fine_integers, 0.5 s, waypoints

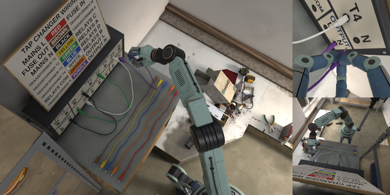R 654 -324 152, 76 5 -65, 38 -84 38, 3, tips 0 -12 145, 3 2 141, -11 7 145. Base. Camera 298 244 1246, 16 -36 -92, -84 -54 7
65431,-32428,15198,25803,7816,12048,302,0,-1203,14483,325,150,14127,-1092,690,14536,0,0,0

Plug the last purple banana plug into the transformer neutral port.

68363,-32817,14612,25728,6627,11921,0,-100,-204,13983,927,350,14527,9,-711,13635,0,0,0
